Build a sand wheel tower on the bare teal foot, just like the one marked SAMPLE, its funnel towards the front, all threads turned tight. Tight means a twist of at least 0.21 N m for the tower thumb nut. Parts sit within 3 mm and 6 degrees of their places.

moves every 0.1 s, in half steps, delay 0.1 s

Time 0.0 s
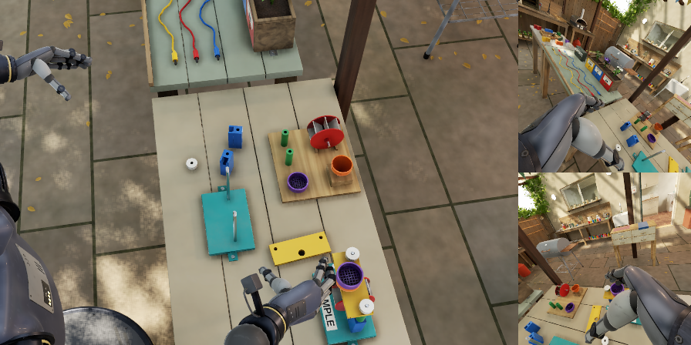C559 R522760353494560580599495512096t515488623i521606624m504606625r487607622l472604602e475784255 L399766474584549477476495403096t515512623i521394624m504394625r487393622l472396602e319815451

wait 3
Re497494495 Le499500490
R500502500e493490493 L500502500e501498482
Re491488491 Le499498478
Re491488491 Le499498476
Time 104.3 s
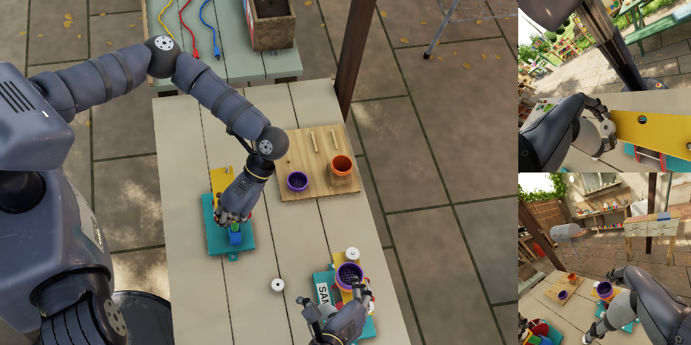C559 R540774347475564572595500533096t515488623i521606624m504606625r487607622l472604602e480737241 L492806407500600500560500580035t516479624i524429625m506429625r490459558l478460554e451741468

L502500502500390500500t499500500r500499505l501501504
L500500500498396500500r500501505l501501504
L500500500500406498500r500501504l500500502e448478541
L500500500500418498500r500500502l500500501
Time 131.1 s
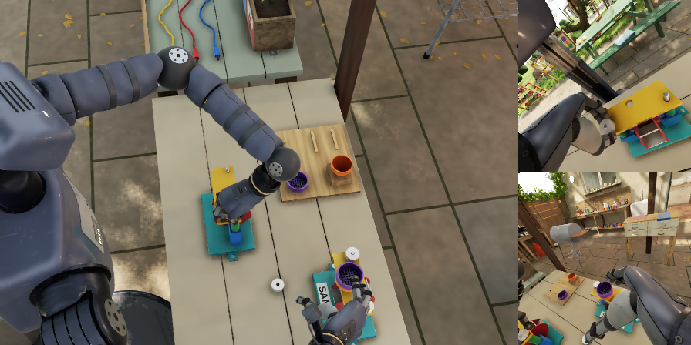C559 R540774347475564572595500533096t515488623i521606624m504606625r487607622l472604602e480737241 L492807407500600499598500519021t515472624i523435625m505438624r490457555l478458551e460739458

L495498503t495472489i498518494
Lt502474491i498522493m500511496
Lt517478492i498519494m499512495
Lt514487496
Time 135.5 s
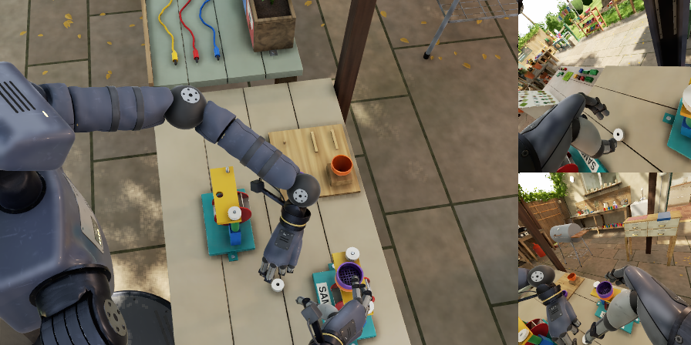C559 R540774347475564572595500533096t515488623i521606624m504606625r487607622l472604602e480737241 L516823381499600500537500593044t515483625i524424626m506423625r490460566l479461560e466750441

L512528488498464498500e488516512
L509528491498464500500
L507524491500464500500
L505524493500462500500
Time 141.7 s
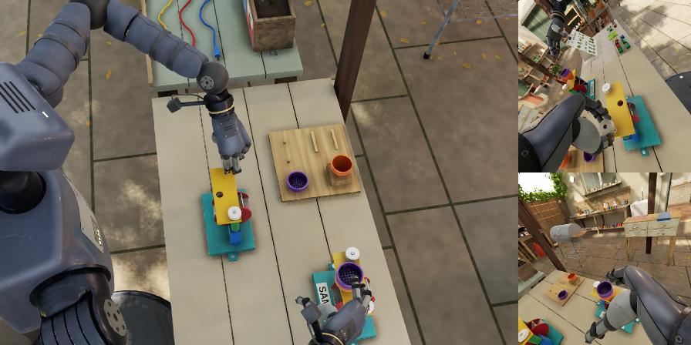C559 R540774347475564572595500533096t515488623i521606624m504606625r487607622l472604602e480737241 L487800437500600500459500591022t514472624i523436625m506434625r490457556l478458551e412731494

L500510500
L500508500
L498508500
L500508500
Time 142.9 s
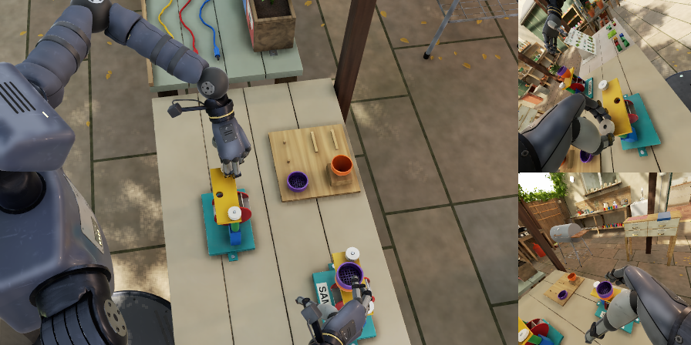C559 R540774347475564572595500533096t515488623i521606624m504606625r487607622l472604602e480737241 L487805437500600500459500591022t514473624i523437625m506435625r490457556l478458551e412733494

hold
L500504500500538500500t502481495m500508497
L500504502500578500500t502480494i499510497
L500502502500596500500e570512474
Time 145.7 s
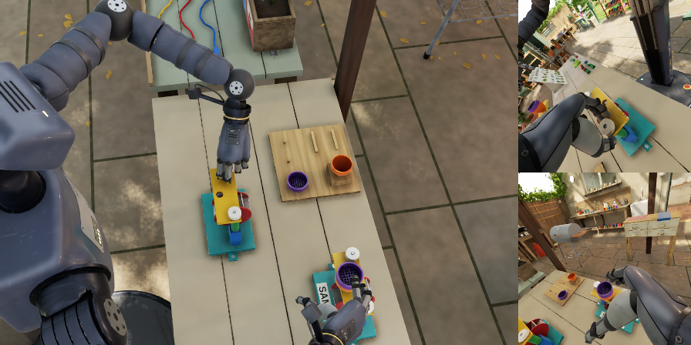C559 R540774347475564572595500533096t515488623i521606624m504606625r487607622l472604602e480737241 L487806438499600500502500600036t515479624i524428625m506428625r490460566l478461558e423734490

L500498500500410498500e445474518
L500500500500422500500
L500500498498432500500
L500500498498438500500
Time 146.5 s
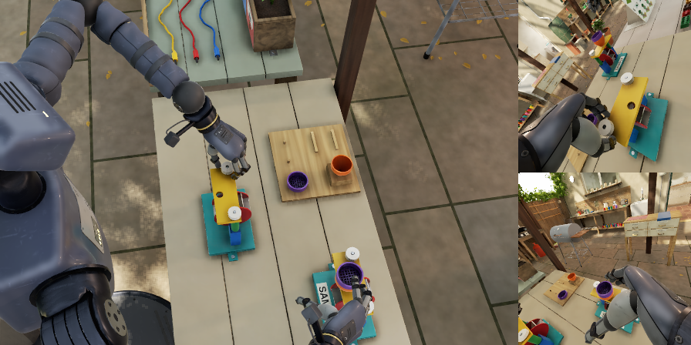C559 R540774347475564572595500533096t515488623i521606624m504606625r487607622l472604602e480737241 L487806437499600500410500544036t515479624i524428625m506428625r490460566l479460559e406730495

L504498503500414500500i500505500
L504500503500404498500t499496500i499505500m500505500e543544482
L502500500502402500500t499496500i499500500m500499500
L502498498500464500500t501495499i499504499m500502499
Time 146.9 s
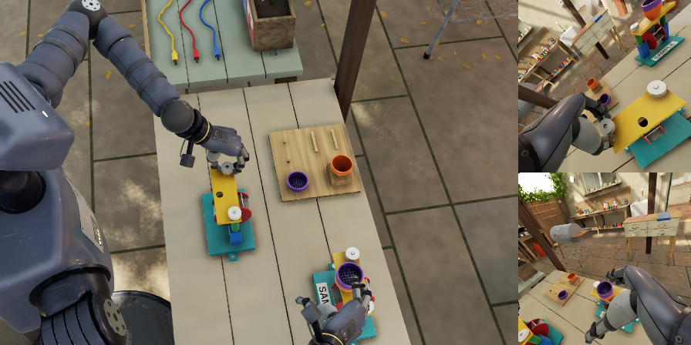C559 R540774347475564572595500533096t515488623i521606624m504606625r487607622l472604602e480737241 L487806438500600499401499483026t515475624i524434626m506433625r490460566l479460559e410739493

L502500500500546500500t502487497i499507498m500505498r500500497l500500498
L499500504502588500500t502481494i499510497m500509497e451456521
L497500504500594500500r500500497l501500497
L500500502500584500500t499481494i499510497m500509497r500500497
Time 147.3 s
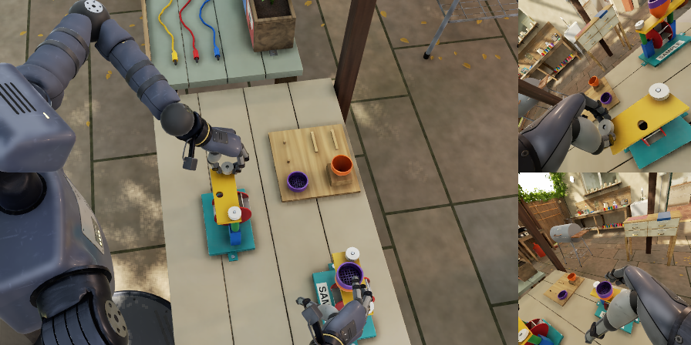C559 R540774347475564572595500533096t515488623i521606624m504606625r487607622l472604602e480737241 L487806437499600500400499496022t517472624i523436625m506434625r490460564l479460558e408738494

L502500502500574498500t499482495l501499498e499454506
L502500502498568498500r500500497l500500498
L502500502498562500500l500500498
L504500503500560500500m499509497r500499497l500500498
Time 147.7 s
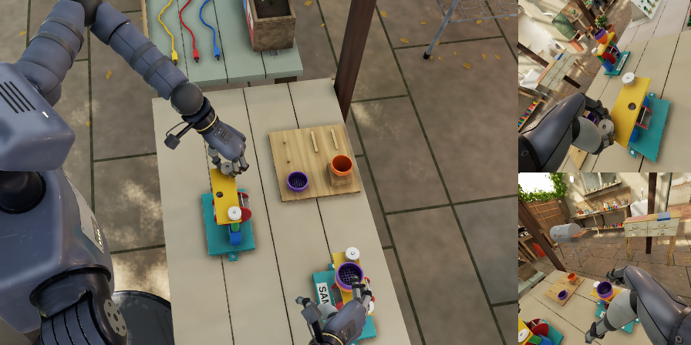C559 R540774347475564572595500533096t515488623i521606624m504606625r487607622l472604602e480737241 L487806437500600500414500551021t516472624i524437625m507435625r490460561l479460555e407729495

L504500503500560498500
L504500503498568498500i498508498r500499498l500499498e519532493
L504500503498580500500
L504500501498590500500t499481494r500499498
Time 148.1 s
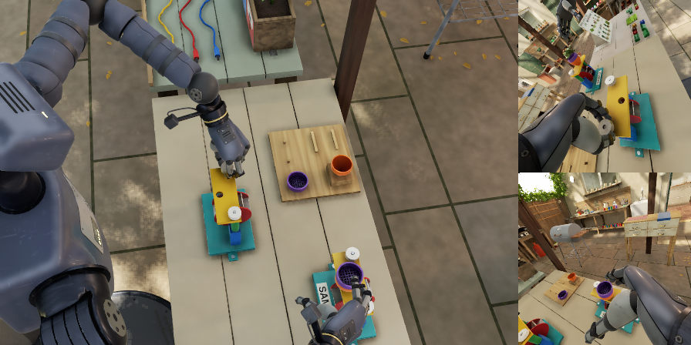C559 R540774347475564572595500533096t515488623i521606624m504606625r487607622l472604602e480737241 L487806437500600500446500584021t516472624i524437625m506435625r490459558l479460553e411729494

L504500501500598500500
L504500499500604500500
L502500498500606500500i499509497r499499499l500499499e587510460
L502500498498606500500
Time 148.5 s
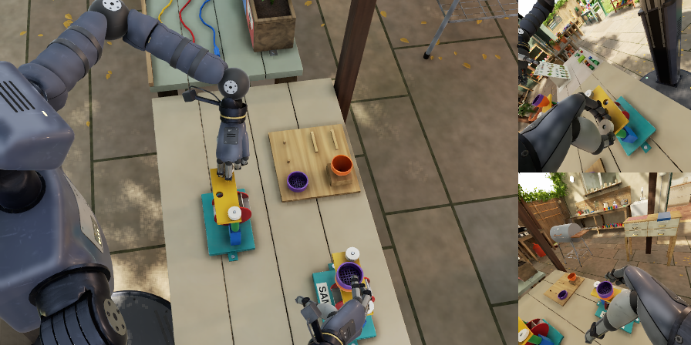C559 R540774347475564572595500533096t515488623i521606624m504606625r487607622l472604602e480737241 L486806438500600500513500599021t516472624i523437625m506435625r490458556l478459552e424735489

L502500498500606500500e584494451
L503500496500606500500e580484449
L503500496500606500500
L501500496500606500500t498481494r500499500e559482454
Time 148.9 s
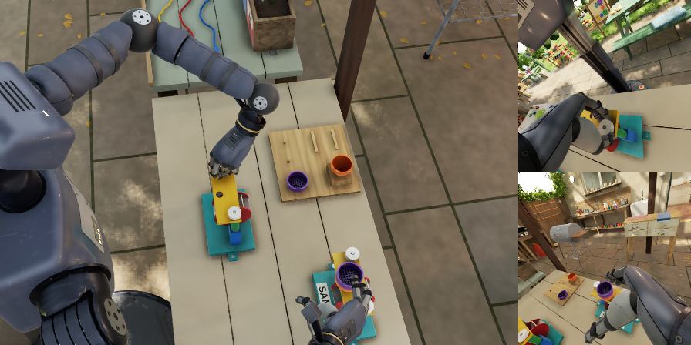C559 R540774347475564572595500533096t515488623i521606624m504606625r487607622l472604602e480737241 L486806438500600500579500561021t516473624i524438625m506436625r490458556l478458551e441734480

L501500496500606500500
L501500496500606500500t498489497i499504499m500504498
L499500496500606500500t500499500i500501500m500501500r500501500e528480474
L499500496502586500500t500501500i500499500m500499500
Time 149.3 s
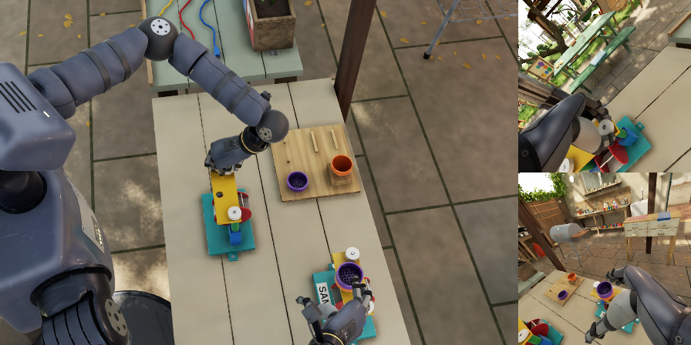C559 R540774347475564572595500533096t515488623i521606624m504606625r487607622l472604602e480737241 L487806438500600499599500488022t516473624i524438625m506435625r490457556l478458551e451731472

L499500496502546500500t499502500i500497500m500497500
L498500498t498503500i500496500m500496500
Lt498504500i500494500m500495500r500500502l500501501
Lt498503499i500494500m500496500r500501504l500502504
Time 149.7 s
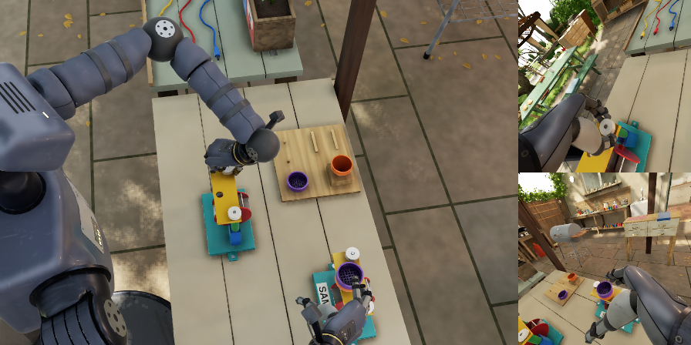C559 R540774347475564572595500533096t515488623i521606624m504606625r487607622l472604602e479737241 L487806438500600500587500450028t517477625i524434625m506433625r490458556l478458551e453728469

Lt499501499i500496500r500502507l501503504
L500500500500496500500t499500500r500501506l501501505
L500500500500460500500
L500500500500420500500r500500502l500500503
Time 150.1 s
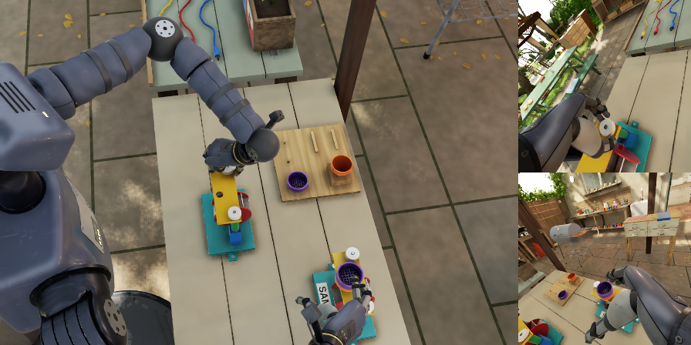C559 R540774347475564572595500533096t515488623i521606624m504606625r487607622l472604602e479737241 L487806438500600500587500451035t516479624i524428625m506429625r490460562l478461555e453728469

L500500500498400500500r500500502l501501502e479514521
L500500500498396500500r500500502l500500502
L500500500500396500500
L498500500500396500500l500500501e450512541
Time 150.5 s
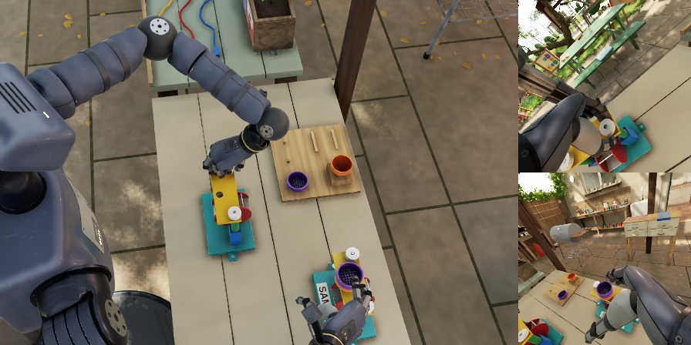C559 R540774347475564572595500533096t515488623i521606624m504606625r487607622l472604602e480737241 L487806437500600500599500517035t515479624i524428625m506429625r490460565l479461559e449732474

L500500498498396500500
L500498500498396500500
L498500500500396500500e423502548
L500500500500396500500
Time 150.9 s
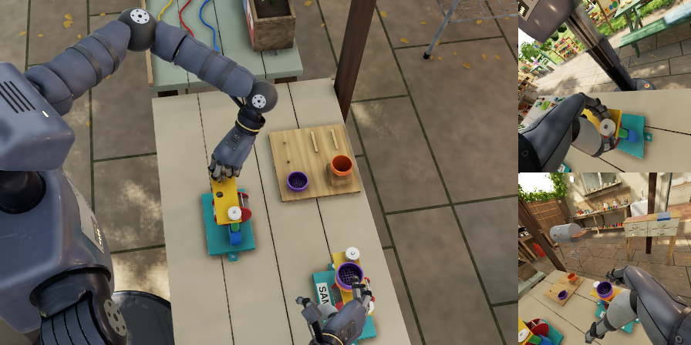C559 R540774347475564572595500533096t515488623i521606624m504606625r487607622l472604602e480737241 L487806437500600500558500581035t515479624i524428625m506429625r490460566l478461559e436735483

L500500500500396498500e417488541
L500500500500398498500
L500498498498402498500
L500498500498410498500e443470520
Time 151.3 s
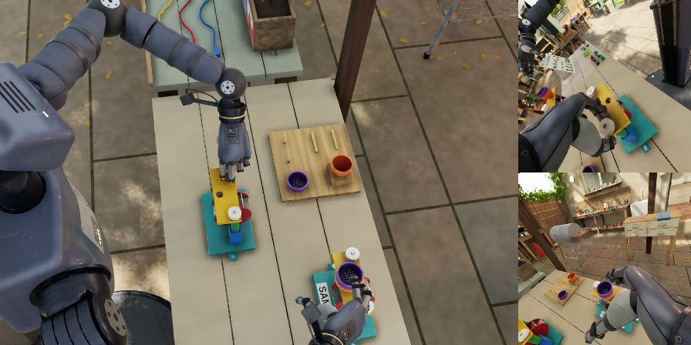C559 R540774347475564572595500533096t515488623i521606624m504606625r487607622l472604602e480737241 L487806438499600501485499599035t515479624i524428625m506429625r490460566l478461559e419733492

L498500500500422500500
L500500498500434500500
L501500496498438500500e477500505
L500498498498440500500e473520504
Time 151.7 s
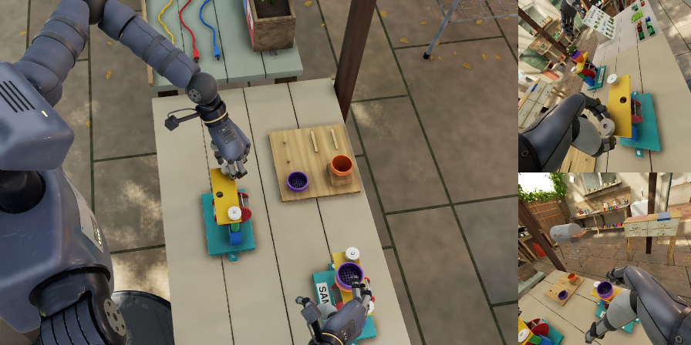C559 R540774347475564572595500533096t515488623i521606624m504606625r487607622l472604602e480737241 L487806438500600500432500573035t515479624i524428625m506429625r490460566l478461559e410727495

L498500502500438500500
L500500502500434500500t500499500
L502500500500426500500t500495500i500505500m500504500
L502500500502416500500t500495500
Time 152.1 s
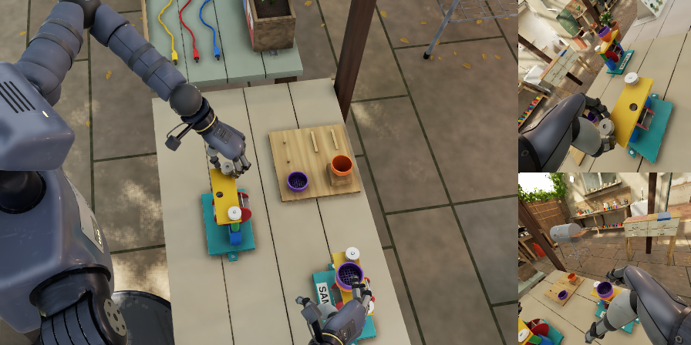C559 R540774347475564572595500533096t515488623i521606624m504606625r487607622l472604602e480737241 L487806437500600499406500535035t515479624i524428625m506429625r490460566l478461559e406732495

L504498503502406500500t500495500i500505500m500504500
L504498503500400500500t500495500i500505500m500504500e560542476
L502500500500450498500t500500499i500505500m500504500
L502500498500532498500t501500500i499500500m500504501
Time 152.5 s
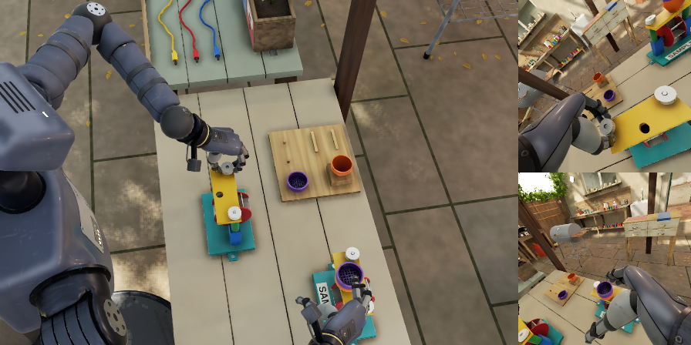C559 R540774347475564572595500533096t515488623i521606624m504606625r487607622l472604602e480737241 L487806438499600499405499469026t514475625i524434625m506434625r490460566l478461559e412742492

L500502498502582500500t503490498i499502499m500501499r500500499l501500499
L496500499500592500500t503481496i499505498m500504498r500500497l501500497
L498500500500584500500t501480495i499508498m500505497e480450513
L500500498500574500500t500481494i499511497m500508497r500500497l501500497
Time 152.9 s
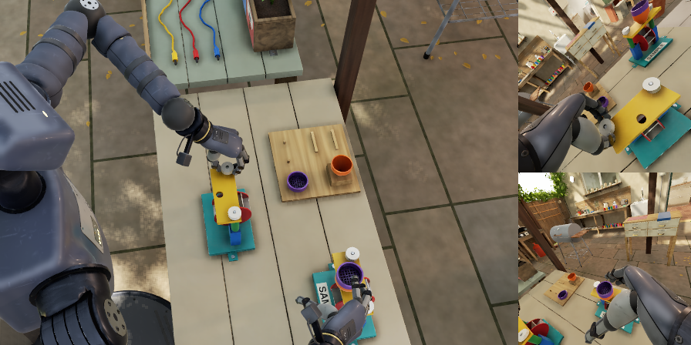C559 R540774347475564572595500533096t515488623i521606624m504606625r487607622l472604602e480737241 L487806438500600500401500510024t516473624i523434625m506435625r490460565l479461558e406737494

L502500498500568500500t500481494r500500497l501499497
L500500498500564500500
L500498500500560500500r500500497l500500498
L500500500500560500500l500500498
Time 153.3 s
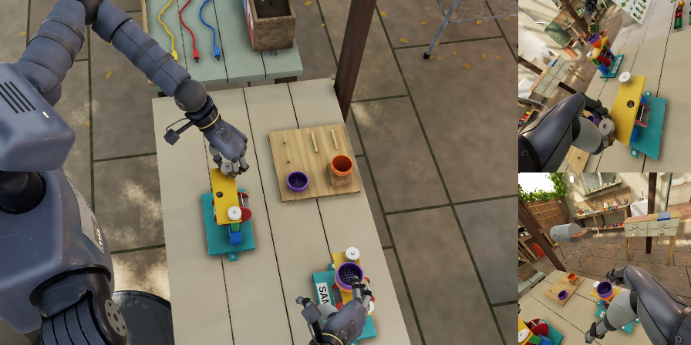C559 R540774347475564572595500533096t515488623i521606624m504606625r487607622l472604602e480737241 L487806438500600500419500558022t514472624i524435625m506435625r490460561l479460555e408728495

L500500498500566500500r500499497l500500498e517526494
L500500498500578500500
L500500498498588500500
L500500498498598500500r500499498l500499499
